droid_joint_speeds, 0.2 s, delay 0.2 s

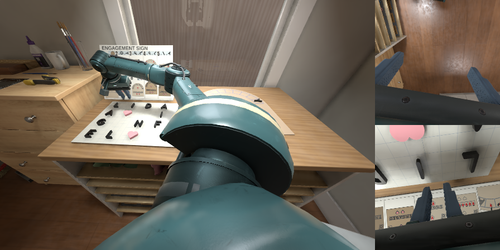R joints 88 59 -78 66 60 -92 73, 555 -555 885, 15 -41 -90, 93 36 -1, 21. L joints 154 34 -120 91 -40 101 -131, 378 175 1136, 0 0 -100, 0 100 0, 110. Torso joints 258. Base. Head -72 40. Camera 56 -81 1196, 24 -73 -64, -95 -31 0

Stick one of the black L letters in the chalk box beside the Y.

[0.03, -0.52, -0.01, -0.80, -0.12, 0.17, -0.14, 0.81, 0.00, 0.00, 0.00, 0.00, 0.00, 0.00, 0.00, 0.00, 0.000, 0.000, 0.000, 0.00, 0.00, 0.00]
